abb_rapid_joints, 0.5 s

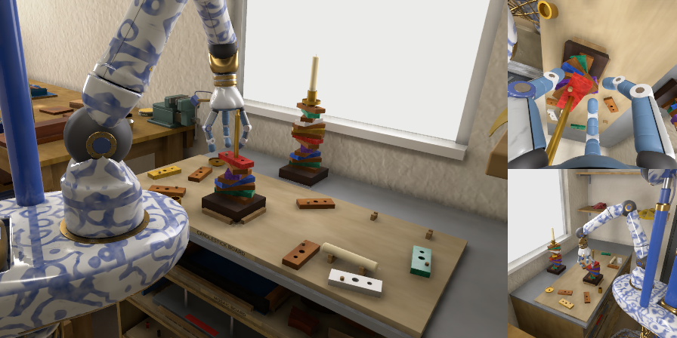R joints 5 23 47 110 -28 62 44, 410 186 181, 2 -17 -99, 98 20 -2, 55, tips 0 -54 147, 22 13 146, -22 13 146. Torso joints 576. Base. Camera -49 -721 499, 48 80 -36, 87 -49 5
MoveAbsJ [5.1,23.5,46.9,110.1,-28.4,62.4,43.6], vmax, fine, tool0;
g_MoveTo 54.6;
Set_thumb [0.0,-54.4,146.9];
Set_index [22.1,13.3,146.4];
Set_middle [-22.0,13.4,146.4];
Set_torso [576.2];
Set_base [0.0,0.0,0.0];

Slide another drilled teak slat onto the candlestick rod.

MoveAbsJ [-9.4,29.5,50.2,107.2,-34.6,63.1,44.2], vmax, fine, tool0;
g_MoveTo 99.7;
Set_thumb [0.0,-65.6,146.9];
Set_index [46.1,26.3,146.4];
Set_middle [-46.0,26.4,146.4];
Set_base [0.1,0.0,0.0];
